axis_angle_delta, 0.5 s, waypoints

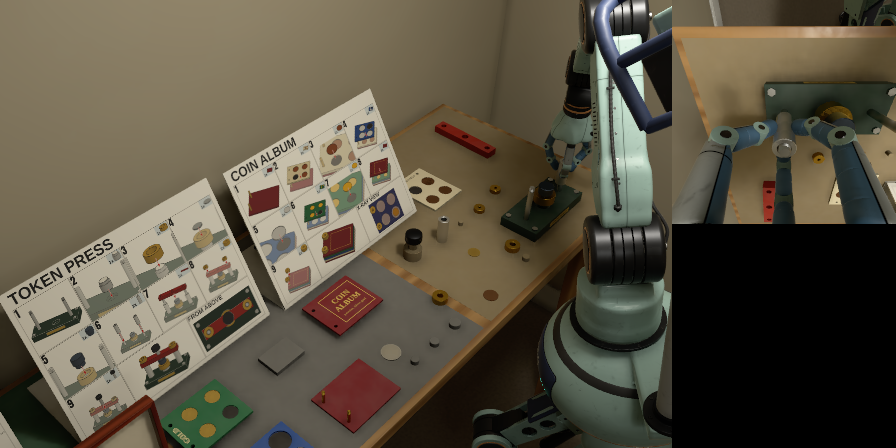R -22 -457 87, 0 0 -100, 92 39 0, 19, tips 0 -17 146, 15 9 145, -15 8 145. Base. Camera 343 1015 1132, 8 -76 -65, -99 -10 0

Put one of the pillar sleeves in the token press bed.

position: 0.0 -0.1 -2.4; rotation: -0.97 -0.23 0.10 0.1; gripper: 0.9; thumb: 0.0 0.0 0.1; index: 0.0 0.0 0.1; middle: 0.0 0.0 0.1
